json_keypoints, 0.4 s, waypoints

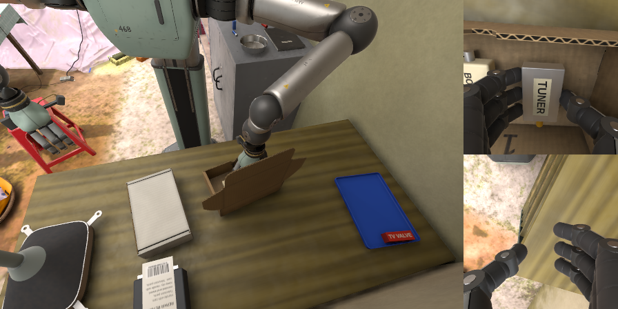R 393 -266 141, 6 12 -99, 64 76 13, 30, tips 0 -24 145, 23 23 146, 0 23 146, -23 23 146. L 409 354 31, 5 4 -100, -48 88 1, 37, tips 0 29 145, 23 -27 147, 0 -26 147, -23 -26 147. Base. Camera 760 295 674, -57 -2 -82, -7 100 2
{"right": {"points": [385.9, -280.6, 260.3, 377.3, -285.1, 138.2, 409.1, -247.5, 144.6], "thumb": [0.0, -24.5, 144.8], "index": [23.0, 22.6, 146.3], "middle": [0.0, 22.8, 146.3], "ring": [-23.0, 22.5, 146.3]}, "left": {"points": [402.9, 349.7, 150.9, 395.6, 379.2, 31.3, 423.2, 328.9, 30.9], "thumb": [0.0, 28.8, 144.6], "index": [23.0, -26.8, 146.9], "middle": [0.0, -26.3, 146.6], "ring": [-23.0, -25.5, 146.6]}, "base": [0.0, 0.0, 0.000]}

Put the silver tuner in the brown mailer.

{"right": {"points": [385.5, -280.6, 260.3, 377.0, -285.1, 138.2, 408.7, -247.6, 144.6], "thumb": [0.0, -24.6, 144.8], "index": [23.0, 22.3, 146.4], "middle": [0.0, 23.0, 146.2], "ring": [-23.0, 22.3, 146.5]}, "left": {"points": [401.6, 349.6, 142.2, 398.3, 372.5, 22.6, 418.7, 335.3, 22.4], "thumb": [0.0, 15.8, 140.8], "index": [23.0, -19.9, 145.5], "middle": [0.0, -20.4, 144.7], "ring": [-23.0, -18.6, 145.0]}}
